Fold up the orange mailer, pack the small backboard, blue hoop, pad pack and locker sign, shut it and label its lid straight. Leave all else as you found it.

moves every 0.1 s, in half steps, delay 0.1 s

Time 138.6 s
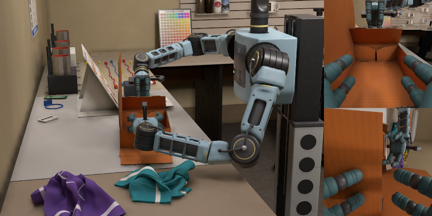C515 R479610698505544410502410456036t518474610i519526611m481526611r481474610e541572786 L483621656498504600600499502072t519544631i519456631m481456631r481545632e558623580

R500548540499500501500t500499501 L500502500504500496500
R501550527516500501500t500498502r500498502 L500502500504500496500
R503546511533500501500r500497502
R501540499549500501500r500498501
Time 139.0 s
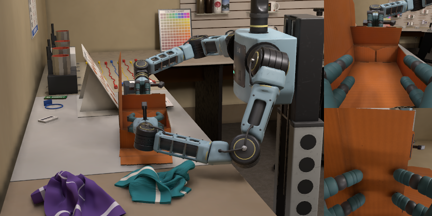C515 R479618704504543410502410457037t518474611i519526611m481526611r481474610e543575786 L483620656498503600600498503072t519544631i519456631m481455631r481544631e558624581

R503532492562500503500
R501528490568500503500t500500499e465462482
R500526492572500504500r500500499e452458472
R499530493572500504500e445456465
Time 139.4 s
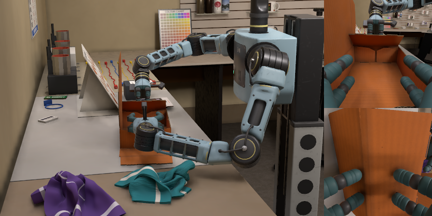C515 R479624703504569427503427431038t518473611i519527611m481526610r481473611e539571785 L483620656497502600600498503072t519544631i519456631m481455631r481544631e558623581

R499534496571500506500m500501501e442464456
R497532497559500506500 Lm500500501
R499528499544502504500
R499518501528502503500
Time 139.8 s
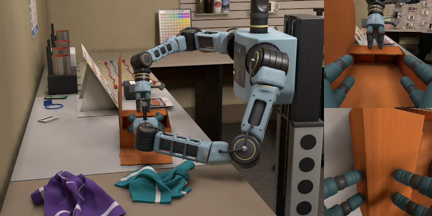C515 R479630703502591459505459409037t518474610i519526611m481526611r481474610e531564779 L483620656497502600600498503072t519544631i519456631m481455631r481544631e558624581

hold
hold
R500502500 Lm500501500
Lm500501499
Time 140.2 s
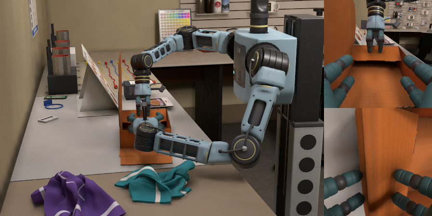C515 R479632703501595470505470405036t518474610i519526611m481527611r481474610e528563776 L483620656497502600600498503072t519544631i519456631m481455632r481544631e558624581

Lr500501500
R500508500506500500500t500502499i500498499m500498499r500503499 L500502500501500496500m500501499
R500518503514500500500t500504499i500495498m500495498r500505498 L499502501501500493500
R500532503524500501500t500503499
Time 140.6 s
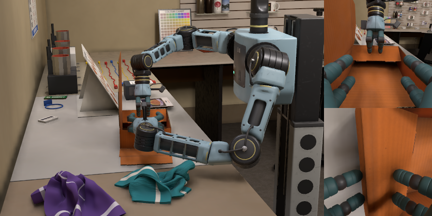C515 R479632703501596472505472404035t518474610i519526610m481526611r481475610e527563776 L483620656497502600600497503072t519544631i519456631m481456631r481545631e558624581

R500544506534500503500
R500548506535500501500 Lr500499500
R499544504531500503500 Lm500499500
R500532506520500503500
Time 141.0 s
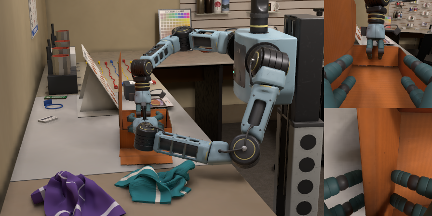C515 R479639704501599490505490401029t518477609i519522608m481523609r481478609e522563770 L483620656497502600600496503072t519544631i519456631m481457631r481545631e558624581

R500520506508500503500t500501499i500498500m500498500r500502499
R501510507497500500500t500505497i500494497m500495497r500507497
R501502507490500499500t500506497i500494497m500494497r500507497
R501500507484500499500i500493497m500494497r500507497
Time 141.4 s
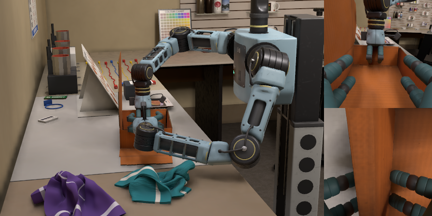C515 R479642705500600494505494400025t518479608i519520608m481521608r481480608e520564768 L483620656497502600600496503072t519544631i519456631m481456631r481545631e558624580

R501498507480500500500t500503499i500493497m500494497 Lm500498500
R501496507477500500500t500503499i500493497m500494497r500506498
R500496506476500499500i500492496m500493496r500506497
R500496506475500500500
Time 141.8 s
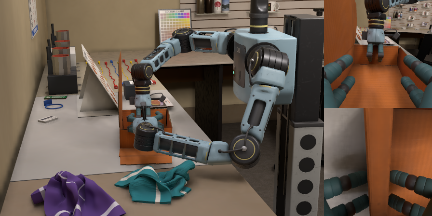C515 R479642706501599483504483402021t518482607i519520608m481520608r481482607e524565772 L483620656497502600600496503072t519544631i519456631m481456631r481544631e558624580

R500498506473500499500t500503499i500490494m500492495r500506497
R500496503472500500500t500503498i500490493m500491494 Lm500499501
R501494499470500499500i500489493r500507497e524510521
R500494497475500500500t500503498i500489492m500490494 Le499500504
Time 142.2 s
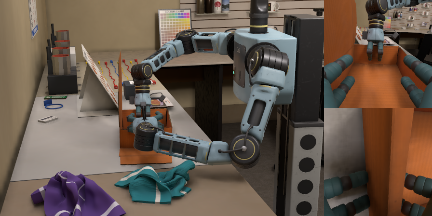C515 R479642706501595468504468405020t518483607i519519609m481519608r481483606e528568776 L483620656497502600600496503072t519544631i519456631m481455631r481544631e558624580

Rt500504497i500489491m500490493r500508496e508500508
Ri500488491m500489493r500509496
Rt500505497i500488490m500489491r500509495
R501496496497498500500i500487490m500488491r500510495 Lm500501499
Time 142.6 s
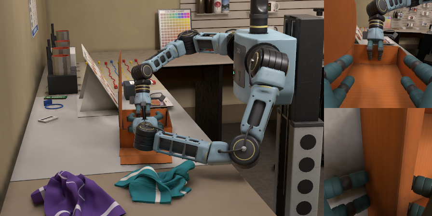C515 R479642706501592461504461408020t518483607i519519609m481519608r481483606e530568778 L483620656497503600600496503072t519544631i519456631m481454632r481544631e558624580

Ri500487489
Rt500506496m500488490r500511494 Lm500501499
Ri500488489m500489491
R503500497510500501500t500506496i500489490r500511494
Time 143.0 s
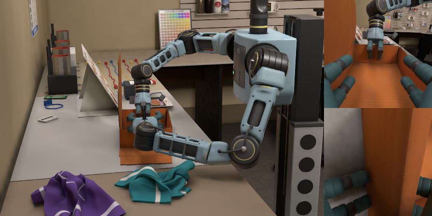C515 R479641705502592460504460408016t518484607i519515607m481515607r481484606e530568778 L483620656497503600600496503072t519544631i519456631m481456631r481544631e558624580

R501502499525500500500m500491493r500511494
R501504499538500501500
R500504500542500503500t500505495i500491492r500511493
R501500501518500501500t500506495i500491493r500511492
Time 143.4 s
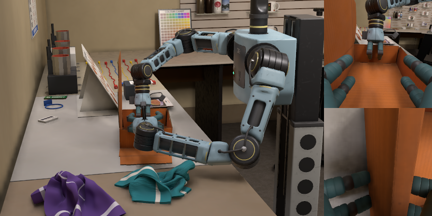C515 R479642706501597475504475403011t518485606i519512604m481512604r481486606e527566775 L483620656497502600600496503072t519544631i519456631m481456631r481544631e558624580

R503494503486498500500m500493496r500512492
R503492500465498499500t500507494r500512491
R501492496459500499500i500491494m500493496r500512491
R500494494470500499500m500493496r500512491 Lr500499500
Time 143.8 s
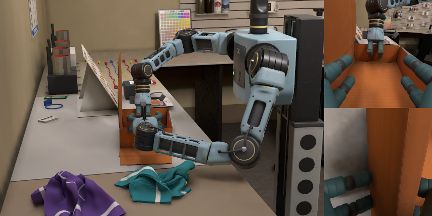C515 R479642706502596472504472404008t518487606i519511603m481511603r481487605e527566776 L483620656497502600600496503072t519544631i519456631m481456631r481544631e558624580

Rt500505494i500491493m500493495
Ri500490491m500491493
Rt500506493i500489490r500512491
Rm500490492r500513490
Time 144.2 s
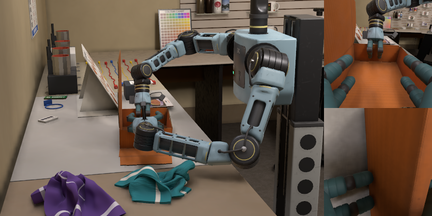C515 R479641705502592460504460408007t519487606i519511605m481511605r481488605e530568778 L483620656497503600600496503072t519544631i519456631m481456631r481544631e558624580

Rt500507492i500489489
Rm500490491
hold
R503498497494498500500t500505494i500491492m500493494r500511493
R503504497487500501500t500503496i500495495m500497497r500507496 Lm500499501
R504510496482500501500t500501497i500497497m500499499r500504498
R506516497480500500500t500500498i500499498m500501500r500503499
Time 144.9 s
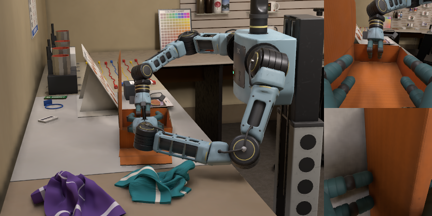C515 R479642705502590457504457410008t519487606i519511605m481511605r481487605e531569779 L483620656497503600600496503072t519544631i519456631m481455631r481544631e558624580

R504518499484500499500t500500498i500499498m500501500r500502499
R504522499t500500498i500500499m500502500r500501500
R504526499t500500498i500501499m500502500r500499502 Lm500501500
R503528500496498499500t500497501i500503501m500503500r500497503
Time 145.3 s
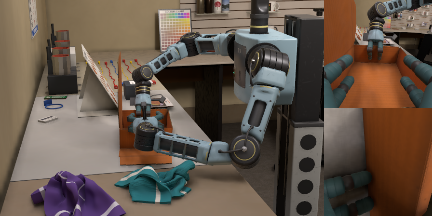C515 R479642705501587451503451413012t519485606i519513605m481514606r481487603e532571780 L483620656497502600600496503072t519544631i519456631m481454632r481544631e558624581

R503530500t500496501i500504502m500504501r500496504 Lm500502499r500501500
hold
R504526501496498499500
R503526503496500499500
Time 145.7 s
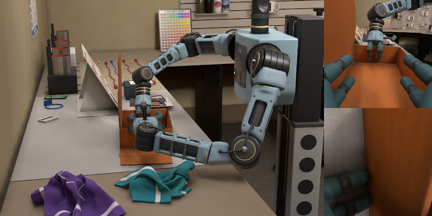C515 R479643704501587451504451413020t519481607i519518607m481519607r481483606e532571780 L483620656498502600600496503072t519544631i519456631m481455631r481544631e557624581

R503526503494500497500 Lm500501500
R503528503
R503528503496500499500
R503528503496500499500
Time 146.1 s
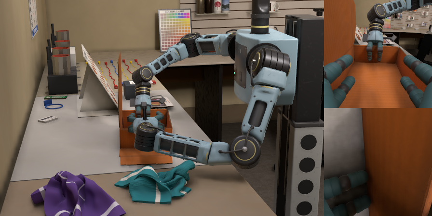C515 R479643704501586449504449414022t519481607i519519607m481519607r481483607e532572780 L483620656498502600600496503072t519544631i519456631m481456631r481544631e557624581

R503528503494498497500
R504528504494498497500 L499508504500500500500
R504528504493498499500 L499512504501500504500r500501500
L499514504500500506500m500501501
